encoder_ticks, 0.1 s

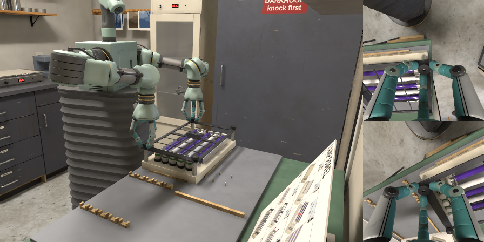R joints 107 70 -116 138 -124 98 -160, 321 -325 966, -1 -5 -100, 96 29 -3, 27, tips 0 -20 147, 19 11 147, -19 11 146. L joints 79 20 -80 111 -141 123 146, 422 35 966, 0 0 -100, -16 99 0, 26, tips 0 23 147, 17 -11 147, -18 -10 147. Torso joints 402. Base. Camera 675 -1228 1359, -23 93 -30, 97 24 2
3269,2847,725,3622,635,3167,229,27,0,-20,147,19,11,147,-19,11,146,2944,2271,1136,3313,446,3452,3711,26,0,23,147,17,-11,147,-18,-10,147,402,0,0,2048

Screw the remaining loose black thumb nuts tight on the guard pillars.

3256,2848,743,3614,641,3175,335,19,0,-18,147,16,10,147,-16,9,146,2959,2271,1117,3309,472,3424,3610,9,0,22,147,12,-8,147,-13,-7,147,402,0,0,2048
